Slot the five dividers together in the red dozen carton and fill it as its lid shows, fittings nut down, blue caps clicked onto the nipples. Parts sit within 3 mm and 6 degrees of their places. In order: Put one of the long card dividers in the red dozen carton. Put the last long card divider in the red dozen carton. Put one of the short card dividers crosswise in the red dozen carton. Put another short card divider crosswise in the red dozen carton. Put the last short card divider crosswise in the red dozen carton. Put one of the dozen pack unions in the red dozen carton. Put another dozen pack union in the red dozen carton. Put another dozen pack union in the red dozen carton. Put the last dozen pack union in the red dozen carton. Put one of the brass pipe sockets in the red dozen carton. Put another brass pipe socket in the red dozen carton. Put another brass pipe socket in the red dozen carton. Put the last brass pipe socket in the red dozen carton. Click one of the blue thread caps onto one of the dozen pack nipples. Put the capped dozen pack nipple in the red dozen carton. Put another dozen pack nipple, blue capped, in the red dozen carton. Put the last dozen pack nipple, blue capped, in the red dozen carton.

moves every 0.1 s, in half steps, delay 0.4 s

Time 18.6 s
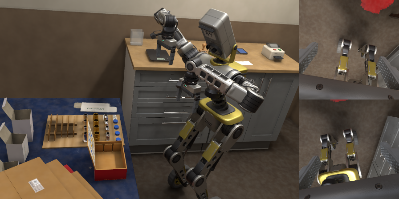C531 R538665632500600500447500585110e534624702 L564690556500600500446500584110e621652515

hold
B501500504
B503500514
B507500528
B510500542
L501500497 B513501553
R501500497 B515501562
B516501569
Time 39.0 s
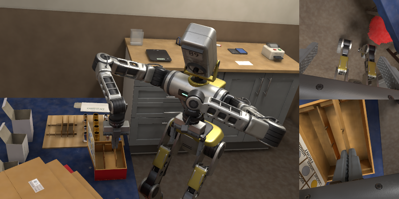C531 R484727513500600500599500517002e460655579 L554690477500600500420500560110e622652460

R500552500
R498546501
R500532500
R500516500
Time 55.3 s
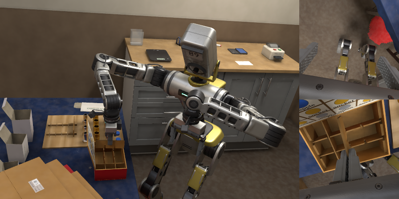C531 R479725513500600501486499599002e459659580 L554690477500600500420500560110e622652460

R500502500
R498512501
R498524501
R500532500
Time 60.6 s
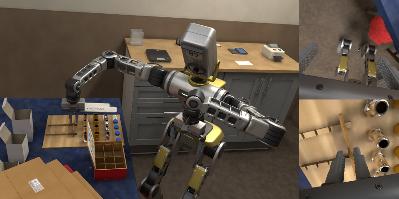C531 R426741572500600500598500517018e463672632 L554690477500600500420500560110e622652460

hold
R500498500500502500482
hold
hold
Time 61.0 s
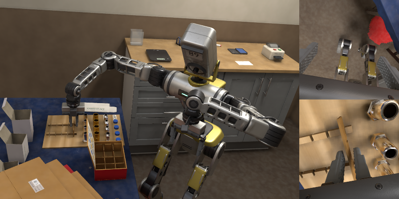C531 R426745572500600500598500517018e463673631 L554690477500600500420500560110e622652460

hold
R500496500
R500468500500498500500
R500436500500496500500
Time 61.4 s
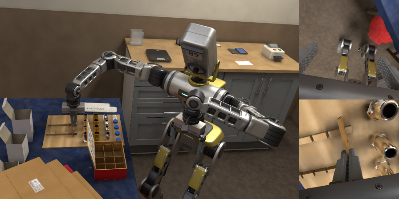C531 R426745572500600500599500516002e463673631 L554690477500600500420500560110e622652460

R500418500500482500500
R502416499500468500500
R514420497500462500500
R530428496500462500500
R552452492500460500500
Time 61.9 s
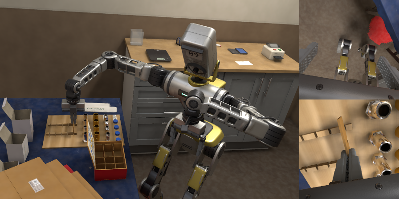C531 R426738572500600500598500518002e464672633 L554690477500600500420500560110e622652460

R573478489502460499500
R583494483502462499500
R583498477499462498500
R580500470499462498500
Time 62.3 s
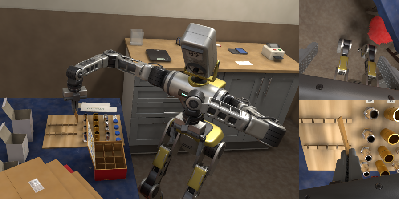C531 R429720572500600500590500543002e465671634 L554690477500600500420500560110e622652460

R577500460499462498500e489482481 Le498500501
R572502451500462500500
R564500441500460500500
R555502434499460498500
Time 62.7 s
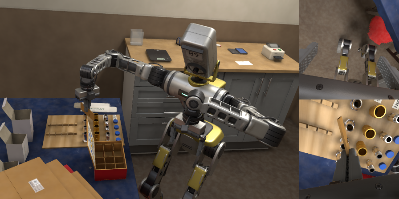C531 R448717567500600500571500570002e466671636 L554690477500600500420500560110e622652460

R547500428499462498500
R539500425500462500500e482460417
R533498420500462500500
R531500419498462501500
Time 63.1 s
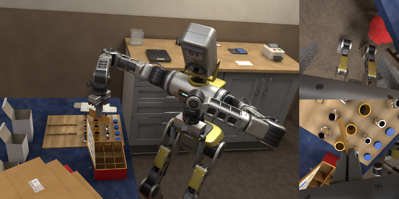C531 R462717557499600500550500586002e462667629 L554690477500600500420500560110e622652460

R531506419497462499500
R527522427499460498500
R523538439500462500500
R513550466498468501500
